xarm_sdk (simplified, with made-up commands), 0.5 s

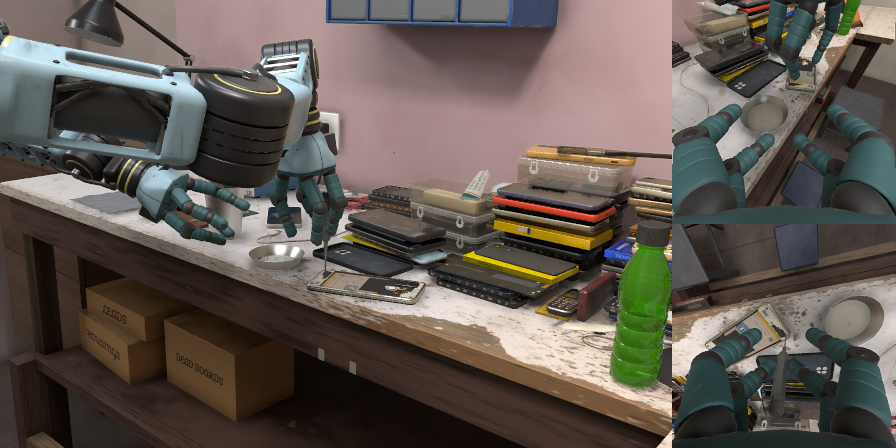R 572 -187 787, 11 -9 -99, 13 99 -8, 44, tips 19 -30 131, 19 30 131, -19 10 129, -19 -14 131. L 514 -62 778, 52 -74 -42, -82 -57 0, 87, tips 19 52 131, 19 -51 131, -19 -18 131, -19 18 131. Camera -100 -897 1070, 68 68 -27, 71 -71 1
right.set_servo_cartesian([571.7, -187.0, 787.4, -175.6, 7.0, 172.9])
right.set_gripper_position(333)
right.move_thumb(18.7, -30.0, 131.3)
right.move_index(18.6, 29.9, 131.3)
right.move_middle(-18.6, 9.6, 128.7)
right.move_ring(-18.6, -14.2, 131.1)
left.set_servo_cartesian([513.6, -61.8, 777.6, -180.0, -64.9, -55.0])
left.set_gripper_position(658)
left.move_thumb(18.6, 51.5, 130.9)
left.move_index(18.6, -51.2, 130.9)
left.move_middle(-18.6, -18.4, 131.0)
left.move_ring(-18.6, 18.0, 131.1)

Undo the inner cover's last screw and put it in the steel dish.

right.set_servo_cartesian([571.5, -187.1, 788.3, -175.6, 6.9, 172.9])
right.set_gripper_position(334)
right.move_index(18.6, 30.1, 131.2)
right.move_middle(-18.6, -5.1, 121.8)
right.move_ring(-18.6, 3.9, 123.2)
left.set_servo_cartesian([513.9, -61.8, 777.5, -180.0, -64.9, -54.9])
left.move_thumb(18.6, 51.2, 131.1)
left.move_index(18.6, -51.1, 130.9)
left.move_middle(-18.6, -18.4, 130.4)
left.move_ring(-18.6, 18.4, 130.4)
